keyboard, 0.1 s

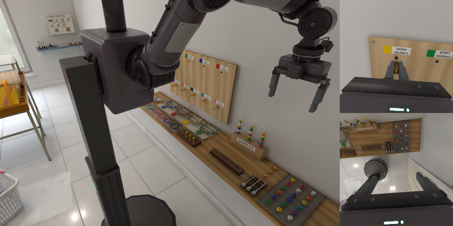R 354 271 517, 0 100 0, 57 0 -82, 110. L -4 395 1457, 82 0 57, 57 0 -82, 11. Base. Camera 793, -1 51 86, 100 2 0

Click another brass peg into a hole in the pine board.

L> d5 w4 x11
